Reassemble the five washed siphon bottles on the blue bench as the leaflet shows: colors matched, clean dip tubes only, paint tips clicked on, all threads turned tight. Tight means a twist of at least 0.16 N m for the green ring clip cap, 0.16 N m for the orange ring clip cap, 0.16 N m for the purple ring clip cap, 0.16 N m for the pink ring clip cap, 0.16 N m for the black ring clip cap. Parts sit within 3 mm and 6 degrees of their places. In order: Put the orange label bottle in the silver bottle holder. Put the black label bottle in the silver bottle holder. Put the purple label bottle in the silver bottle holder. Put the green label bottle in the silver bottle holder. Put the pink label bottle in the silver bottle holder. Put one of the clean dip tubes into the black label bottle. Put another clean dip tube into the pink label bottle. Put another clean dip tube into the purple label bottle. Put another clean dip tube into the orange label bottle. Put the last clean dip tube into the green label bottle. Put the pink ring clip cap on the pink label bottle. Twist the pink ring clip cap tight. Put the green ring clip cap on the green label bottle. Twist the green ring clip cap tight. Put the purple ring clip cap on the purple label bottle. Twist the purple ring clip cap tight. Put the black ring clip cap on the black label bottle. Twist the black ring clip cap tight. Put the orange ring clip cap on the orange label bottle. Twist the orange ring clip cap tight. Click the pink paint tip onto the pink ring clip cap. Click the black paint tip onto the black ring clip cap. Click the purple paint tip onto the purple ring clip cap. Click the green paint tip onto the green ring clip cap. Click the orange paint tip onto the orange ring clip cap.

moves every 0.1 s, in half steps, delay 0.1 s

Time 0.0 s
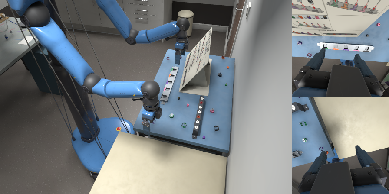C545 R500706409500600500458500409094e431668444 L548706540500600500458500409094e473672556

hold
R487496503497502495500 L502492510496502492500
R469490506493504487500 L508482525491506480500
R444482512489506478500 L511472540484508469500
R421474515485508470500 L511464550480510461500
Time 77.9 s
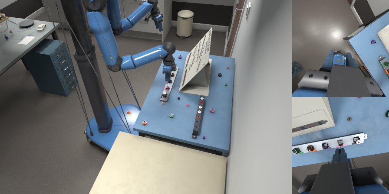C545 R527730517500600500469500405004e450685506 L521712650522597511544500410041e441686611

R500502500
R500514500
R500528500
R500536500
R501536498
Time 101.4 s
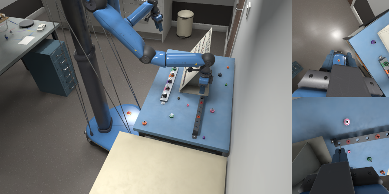C545 R571728485501600500467500406004e489671497 L521712650522597511544500410041e441686611

R404494530498506499500
R416494553
R436494572500498500500
R458498590500492500500
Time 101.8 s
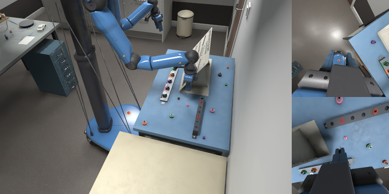C545 R553726494503600499463500407004e471680502 L520712650523597511544500410041e441686611

R472500601500488500500
R483502604500488503500
R487502605500488503500
R491502606502486501500
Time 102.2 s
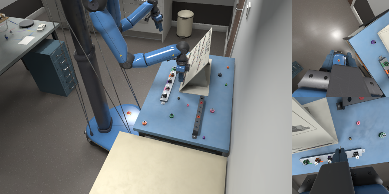C545 R547726513502600498470499405004e467681507 L521712650522597511544500410041e441686611

R494502606502486501500
R497502606502486501500
R497504606503486503500
R497504606503486503500
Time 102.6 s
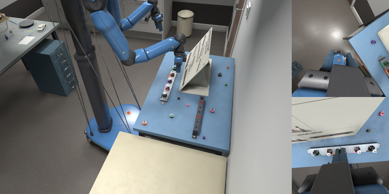C545 R545726539501600499482499402004e470680516 L521712650522597511544500410041e441686611

R498502604502486501500
R497504596502488501500
R497506583502490501500
R498510560500492500500
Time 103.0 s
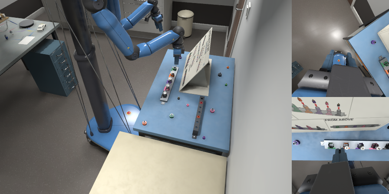C545 R545727559500600499490499400004e474677523 L521712650522597511544500410041e441686611

R498514537500494500500
R499510517
hold
hold
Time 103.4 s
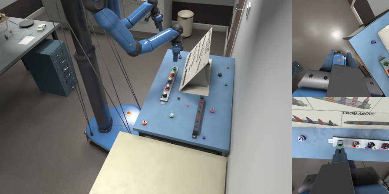C545 R544730569500600499495499400004e476675527 L521712650522597511544500410041e441686611

hold
hold
R500514500
R501530498
